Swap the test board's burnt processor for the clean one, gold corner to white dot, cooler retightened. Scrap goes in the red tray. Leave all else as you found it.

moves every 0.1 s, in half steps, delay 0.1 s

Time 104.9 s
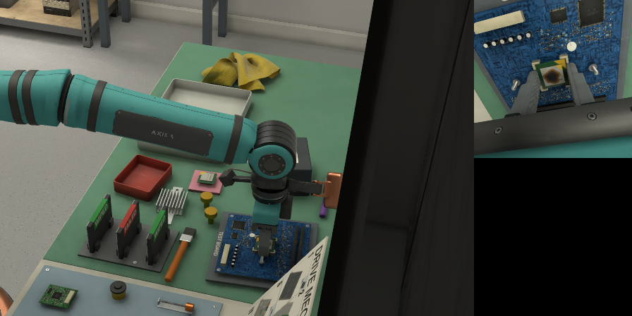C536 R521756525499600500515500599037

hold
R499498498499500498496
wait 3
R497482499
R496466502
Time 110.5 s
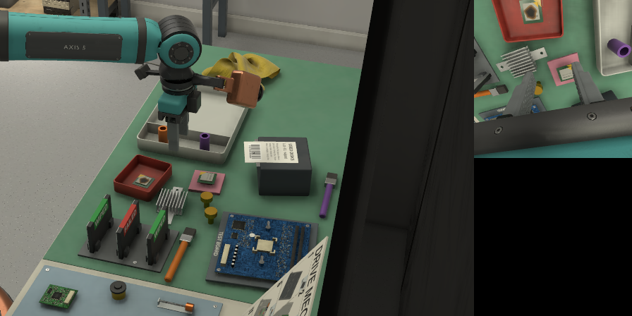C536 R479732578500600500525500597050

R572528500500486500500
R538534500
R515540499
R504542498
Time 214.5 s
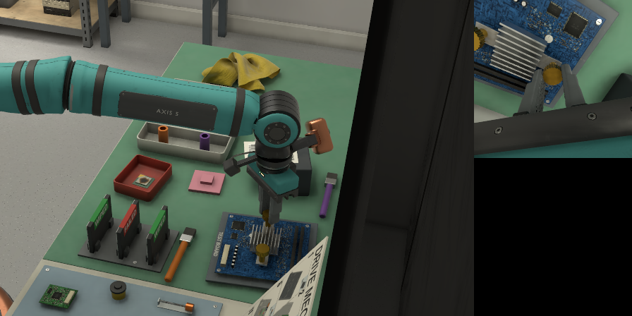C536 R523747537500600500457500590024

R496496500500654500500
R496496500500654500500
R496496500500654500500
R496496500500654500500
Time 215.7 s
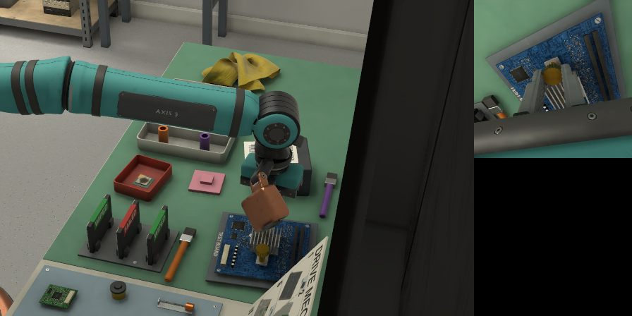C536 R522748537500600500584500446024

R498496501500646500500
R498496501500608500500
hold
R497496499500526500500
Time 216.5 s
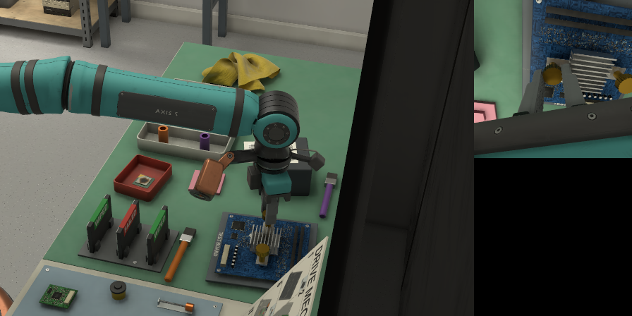C536 R522748537500600500521500402024

hold
hold
hold
R498494496
R496480497
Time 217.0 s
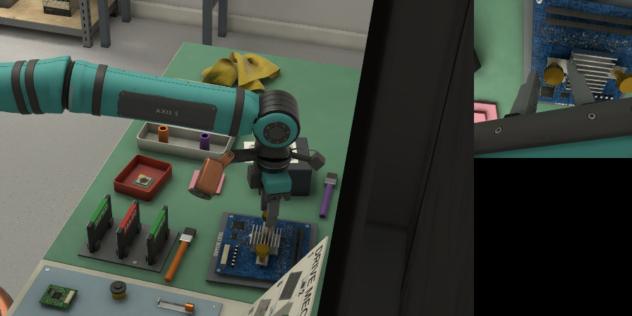C536 R522747538500600500521500402038

R496460497500500500513
R497428499
R497402499
R499386498
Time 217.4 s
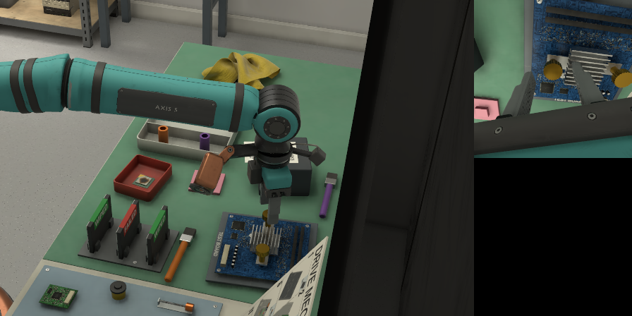C536 R522741537500600500521500402051

R497382499
R497398499
R497420499
R497450499
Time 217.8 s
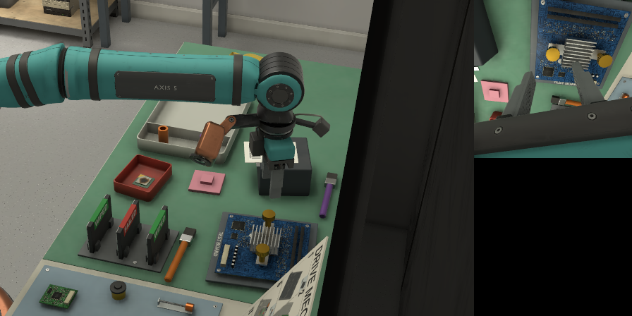C536 R522724537500600500521500402051

hold
hold
hold
hold
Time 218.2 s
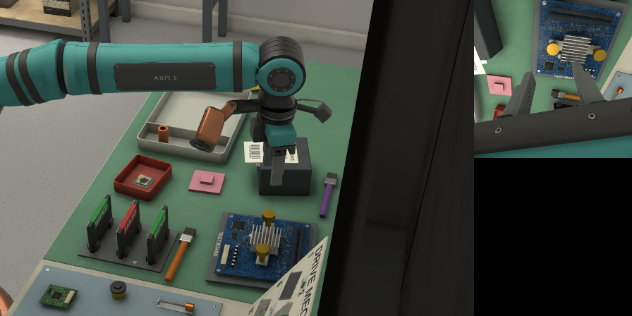C536 R523720537500600500521500402051

hold
hold
hold
hold
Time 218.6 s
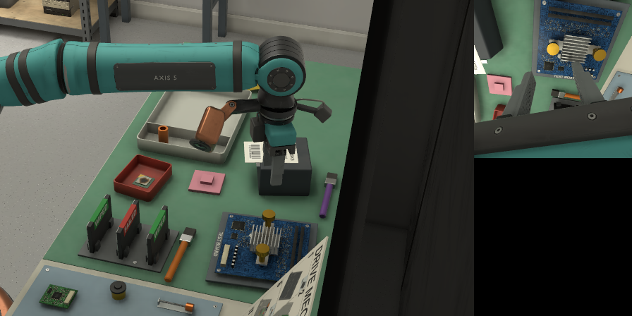C536 R522720537500600500521500402051

hold
hold
hold
hold
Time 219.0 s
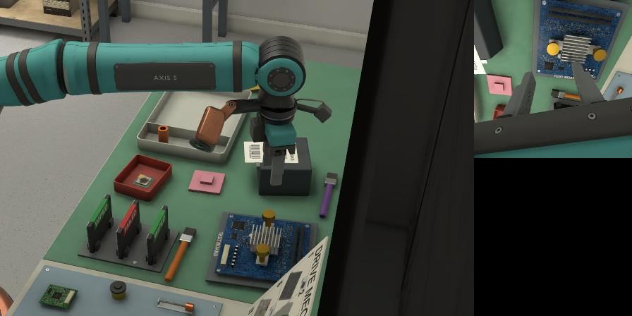C536 R522720537500600500521500402051

done
